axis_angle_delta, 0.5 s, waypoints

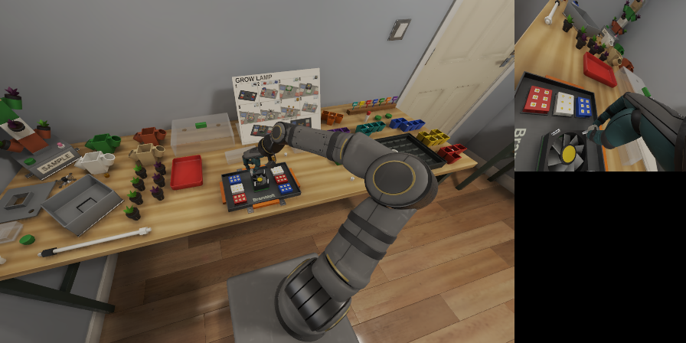R 491 29 77, -1 0 -100, 64 77 0, 2, tips 13 29 105, 13 48 106, 5 38 53. Base. Camera 16 137 603, 65 -18 -74, -26 -96 0

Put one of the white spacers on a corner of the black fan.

position: -0.1 0.1 -1.3; gripper: 0.0; thumb: 0.1 0.8 -0.2; index: 0.1 -0.8 -0.3; middle: 0.0 0.0 0.0
base: 0.0 0.0 0.0
